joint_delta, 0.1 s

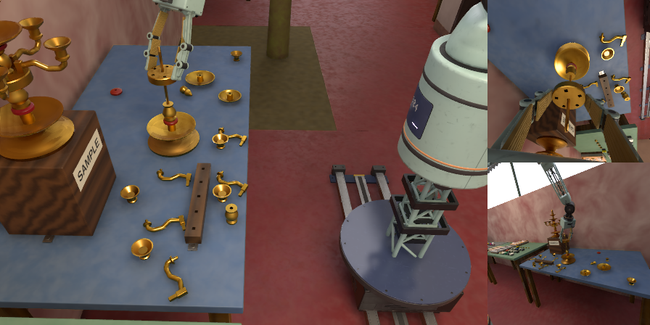R joints 16 46 104 57 35 -123, 865 -63 264, 26 43 -87, -85 53 0, 87. Torso joints 217. Base. Camera 595 912 784, 3 -74 -67, -100 -4 0

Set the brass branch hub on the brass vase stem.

R500528503538482453490 B500500500
